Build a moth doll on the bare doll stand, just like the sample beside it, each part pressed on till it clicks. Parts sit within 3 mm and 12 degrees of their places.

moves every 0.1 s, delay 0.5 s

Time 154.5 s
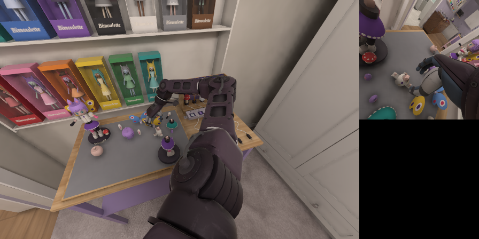C545 R466615361500600500419500442043t512512604i520567605m505567605r492534555l482533550e532552333 E432543

R505506491500501500500
R506507490
R504508492t500504500i500496500m500496500
R502516494t501505500i500498500m500498500
R500523496t500503500i500497500m500497500
R499523497t500504500
R499517498t500499500i500501500m500501500
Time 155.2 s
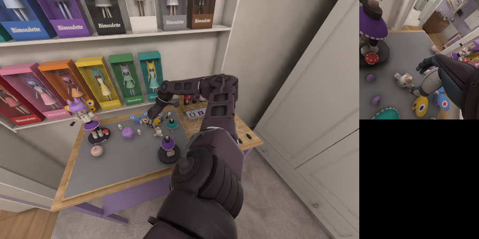C545 R468617359500600500418500443043t512512604i520567605m505567605r492534555l482533550e534551332 E432543

R499509498t500505500i500498500m500498500l500500499
Rt500499500i500499500m500500501l500499500
R499501497
Rt500505500i500495500m500495500
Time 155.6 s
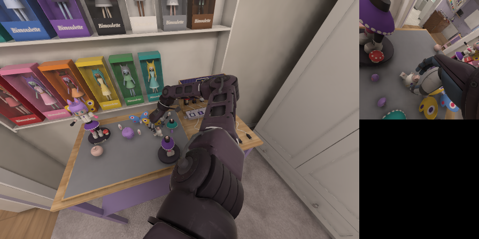C545 R468624358500600500418500442035t513516604i520564605m505563605r492534555l482533550e533552333 E432543

Rt500511500i500489500m500488499
Ri500489500
Rt500503499i500499500m500498499l500501500
Rt501509497i499500499m500498498r500500498l500501498
Rt502514496i499498499m500496498l501500498
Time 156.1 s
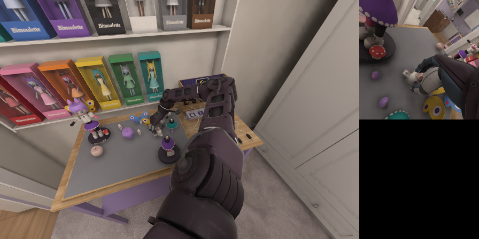C545 R468626358500600500418500443034t513516604i520563605m505563606r492534555l482532550e532553333 E432543

Rt501512497i499496499r500500498l501500498
Rt501512497i499493498m499492498r500500498l501500498
Ri499492498r500500498
Rr500500498l500500498
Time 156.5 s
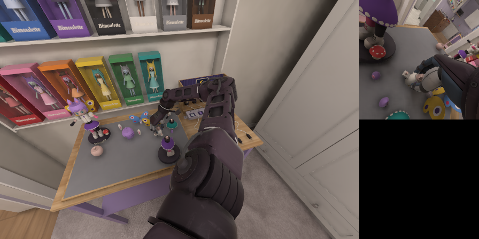C545 R468626358500600500418500443023t512521605i520556606m505556605r492534555l482533550e532553333 E432543

Rr500500498l500500498
hold
R499493497i500494499r500500498l500500498
R499481497
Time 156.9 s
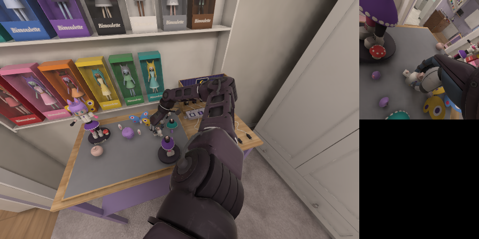C545 R468627358500600500418500443021t513523604i520557605m505557605r492534552l483533547e532553333 E432543

R501468493500502499500
R505459488500505500500i499494498r500501498l500501499
R509455481500507500500
R511456476500508500500
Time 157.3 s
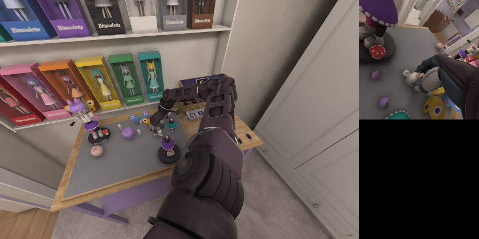C545 R468626358500600500418500442021t513523604i520557605m505556605r492534550l482533545e533553333 E432543

R513459472499508499500
R514462469499507500500
R516464467499507500500
R516466465499507500500t500513497r500501499l500501500
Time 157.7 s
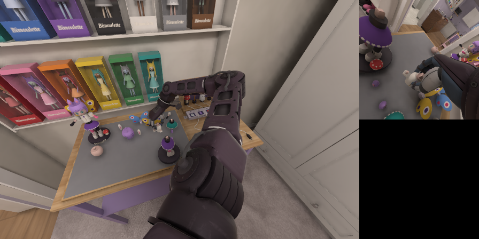C545 R470611354499600500415500447021t513523604i520557605m505556605r492535548l482534543e540544329 E432543

R515471468499507500500
R511478474
R506487483499503500500
R502494491
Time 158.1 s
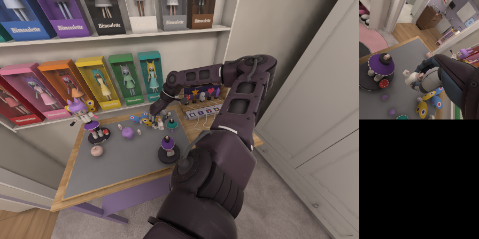C545 R477595343499600500410499456021t513523604i520557605m505556605r492535547l482534543e550531320 E432543

R499499497
hold
hold
hold
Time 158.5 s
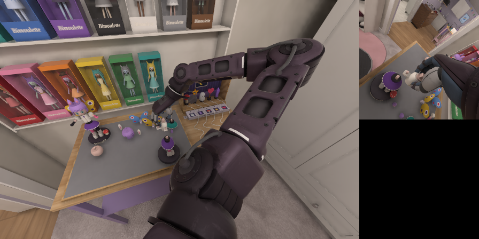C545 R482586333499600500408499462021t513523604i520557605m505556605r492536547l482535543e557523310 E432543

hold
R496500499
hold
hold
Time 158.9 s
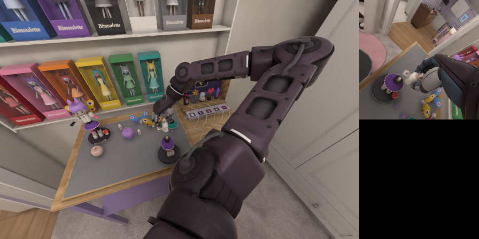C545 R483585332499600499407499462021t513523604i520557605m505556605r492536547l482535543e558522309 E432543

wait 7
R499503493501500500500
R501507488
R502509486501501500500
R502508488
R501508490
R499508492t499513496m501493497
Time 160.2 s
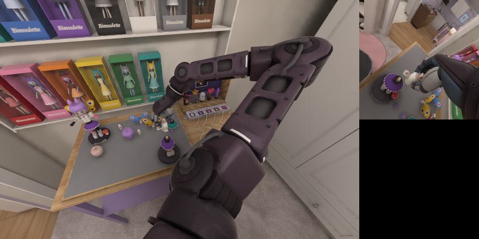C545 R482585332499600499407499462021t513523604i520557605m505556605r492536547l482535543e558522309 E432543

R498508495
R498507497
R498507498
R497508499
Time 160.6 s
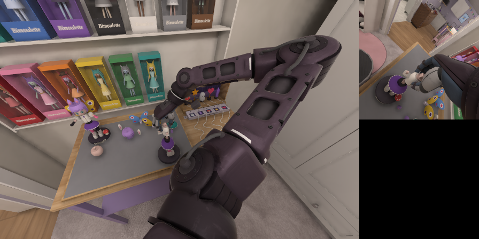C545 R484588328499600500407499463021t512523604i520557605m505556605r492536547l482535543e559521307 E432543

Rt502513496i499495499
hold
hold
hold
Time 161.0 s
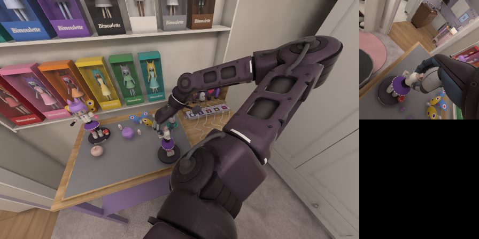C545 R484591327499600500407499463021t511523604i520556605m506557605r492536547l482535543e559522307 E432543

R497503498t502517495i499492498m499491497
R497506498t502518495m499490497
R497508498t502518494m499490496
R498508499i499492498
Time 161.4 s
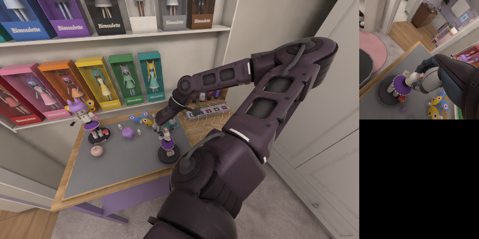C545 R484593327499600500407499463021t512523604i520556605m506557605r492536547l482535543e559522308 E432543

R498506499
hold
hold
R497503499
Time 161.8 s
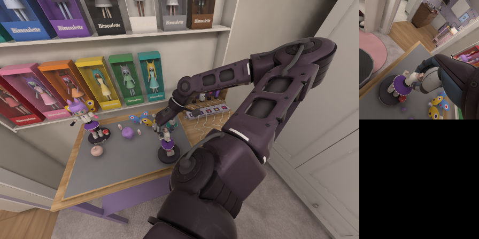C545 R484594327499600500407499463021t512523604i520556605m506556605r492536547l482535543e558523308 E432543

R497502499
R497501499
R497500499t502514497i499494499m500493498
Rt501505499i500498499m500498499
R497500499t500499500i500501500m500501500
Rt500497500i500503500m500503500
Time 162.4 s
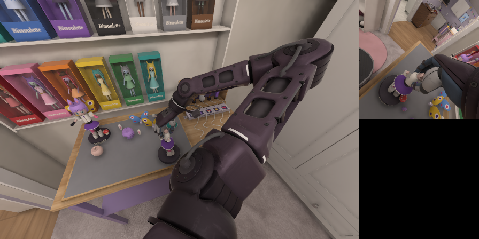C545 R484595327499600500407499463020t512523604i520556605m505556605r492536547l482535543e558523308 E432543

Rt500495500i500505500m500505500
hold
Rr500500501l500500501
Rt500498500r500498505l500500503
Ri500501500m500501500r500499504l500499503
Rl501498505
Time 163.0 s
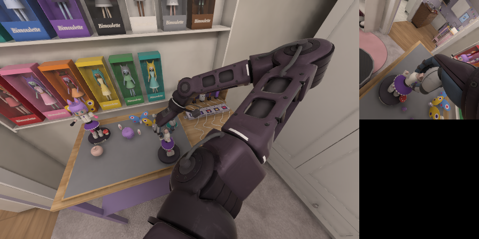C545 R484594327499600500407499463027t512519604i520559605m506560605r492536547l482535543e559523308 E432543

Rt501499500r500500502
Rl500500501
Rr500500502l500500502
hold
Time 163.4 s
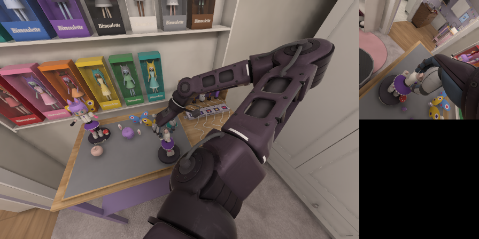C545 R484594327499600500407499463033t512516604i520562605m506562605r492534551l481535545e559523308 E432543

R498492498r500500502l500500501
R498477498e504503497
R498465504501503500500t500503500i500499500m500499500e504500495
R497462515500508500500t500509499i500496500m500496499r500500499l501500499e503502498
R497472528500513500500t500504500i500499500m500498500r500500501l501500500e502513507
R497489539500517500500t500497500i500501500m500501500e497517515
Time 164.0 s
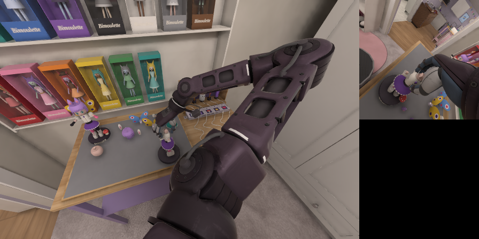C545 R484594327499600500407499463034t513516604i520563605m506563605r492534553l482533550e559523308 E432543

R497506544500520500500t500495501m500502501
R497515545500521500500
R497520544500522499500
R497522543500521499500
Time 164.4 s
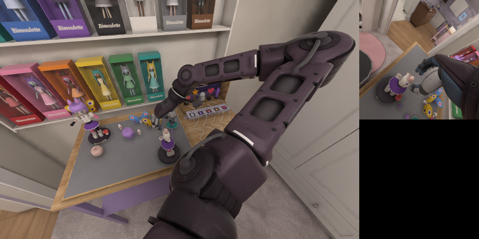C545 R484581331499600500405499469027t513521604i520560605m506561605r492534554l482533549e560520305 E432543

R497524541501521499500
R498525540501521500500
R498527540501522500500e480520527
R498527540501522499500
